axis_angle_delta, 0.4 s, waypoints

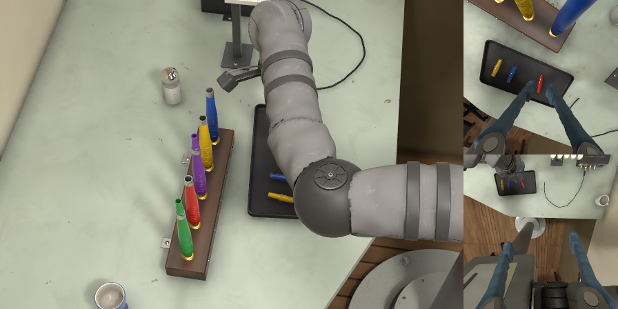R 255 -198 424, 0 0 -100, 10 -99 0, 124. L 479 -94 74, -1 0 -100, 24 -97 0, 25. Camera 472 680 1139, 7 -55 -83, -100 -8 -3

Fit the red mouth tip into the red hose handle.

right position: 0.0 0.0 0.0
left position: -0.1 -0.1 -2.3; rotation: -0.09 -0.61 -0.79 1.3
